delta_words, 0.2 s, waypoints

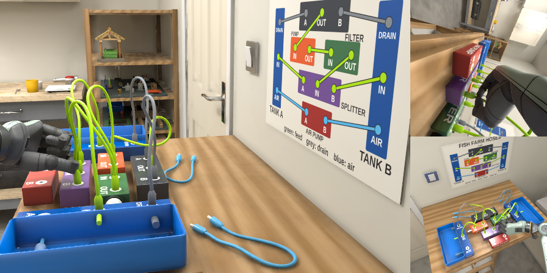R -247 273 833, 87 38 33, -33 -5 94, 0, tips 22 46 128, 25 65 130, 8 54 81, -14 50 72. Base. Camera 371, 0 25 97, 100 0 0

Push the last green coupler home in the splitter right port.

R down 1 tipaway 0 open 7t500492501i498511501m500499506r500498506 B500500500
